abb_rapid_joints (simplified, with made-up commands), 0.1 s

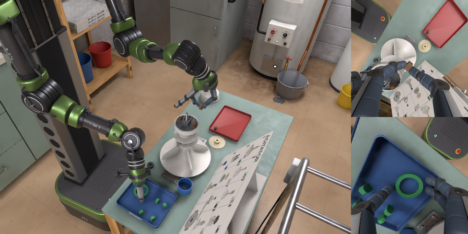R joints -7 -2 79 -40 -63 -102, 463 -236 761, -1 1 -100, -55 83 1, 65, tips 0 -42 145, 12 41 147, -12 40 147. L joints -23 18 94 -29 -85 -135, 590 66 1002, -1 0 -100, 89 45 -1, 48, tips 0 7 144, 12 -14 146, -12 -102 130. Torso joints 736. Base. Camera 814 -680 1722, -29 64 -71, 91 41 0
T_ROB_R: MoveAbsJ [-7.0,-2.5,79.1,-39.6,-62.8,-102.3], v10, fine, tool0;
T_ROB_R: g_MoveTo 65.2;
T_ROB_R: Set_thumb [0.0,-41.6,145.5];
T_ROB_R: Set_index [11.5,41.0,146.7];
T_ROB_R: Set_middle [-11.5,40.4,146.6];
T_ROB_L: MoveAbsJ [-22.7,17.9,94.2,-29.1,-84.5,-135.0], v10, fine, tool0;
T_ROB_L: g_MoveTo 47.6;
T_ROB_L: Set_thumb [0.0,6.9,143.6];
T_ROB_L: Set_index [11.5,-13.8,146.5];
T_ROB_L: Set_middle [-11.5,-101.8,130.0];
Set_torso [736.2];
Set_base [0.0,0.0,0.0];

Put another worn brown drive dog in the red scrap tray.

T_ROB_R: Set_thumb [0.0,-42.1,145.5];
T_ROB_R: Set_index [11.5,40.6,147.4];
T_ROB_R: Set_middle [-11.5,39.4,146.5];
T_ROB_L: MoveAbsJ [-15.1,15.5,88.5,-26.5,-73.7,-137.6], v400, fine, tool0;
T_ROB_L: g_MoveTo 32.4;
T_ROB_L: Set_thumb [0.0,1.4,141.2];
T_ROB_L: Set_index [11.5,-5.6,143.6];
T_ROB_L: Set_middle [-11.5,-103.6,128.2];
Set_base [0.2,0.0,0.0];
